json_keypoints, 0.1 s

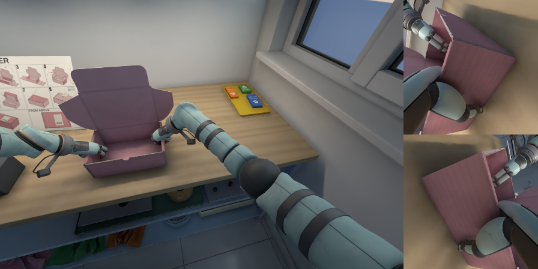R 650 82 821, 39 5 -92, -16 99 -1, 6, tips 10 27 105, 16 45 105, 3 45 105. L 607 314 818, 38 9 -92, -21 98 1, 5, tips 11 -30 104, 18 -47 104, 4 -48 104. Base. Head -7 33. Camera 183 -8 1312, 71 -10 -70, -12 -99 3
{"right": {"points": [602.8, 75.5, 931.5, 651.8, 69.3, 821.5, 647.8, 94.7, 821.3], "thumb": [10.4, 26.8, 104.9], "index": [16.1, 44.9, 105.2], "middle": [3.3, 45.2, 104.6]}, "left": {"points": [560.9, 302.9, 928.6, 604.4, 326.3, 818.5, 609.5, 302.1, 818.2], "thumb": [11.3, -30.2, 104.0], "index": [17.8, -46.7, 103.9], "middle": [4.1, -48.3, 104.1]}, "base": [0.0, 0.0, 0.000], "head": [-0.122, 0.577]}

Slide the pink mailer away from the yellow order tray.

{"right": {"points": [602.9, 73.3, 931.7, 653.1, 67.2, 822.0, 648.9, 94.3, 822.0], "thumb": [10.4, 24.8, 104.9], "index": [16.1, 45.9, 105.2], "middle": [3.3, 46.2, 103.6]}, "left": {"points": [560.7, 303.7, 928.9, 605.6, 324.1, 819.0, 609.6, 304.5, 818.9], "thumb": [11.3, -29.2, 104.0], "index": [17.8, -45.7, 103.9], "middle": [4.1, -47.3, 104.1]}, "base": [0.0, 0.1, 0.000]}
